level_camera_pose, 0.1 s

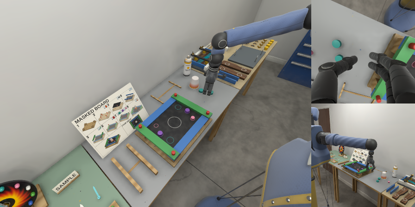R 329 753 784, 0 100 -1, -42 0 -91, 31, tips 0 -27 176, 15 26 178, -15 26 177. Base. Camera 1773, -5 74 67, 100 7 0
R582688446500600499458500409031t500500500i500500500m500500500 B500500500

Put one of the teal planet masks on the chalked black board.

R590689457500600500458500409030
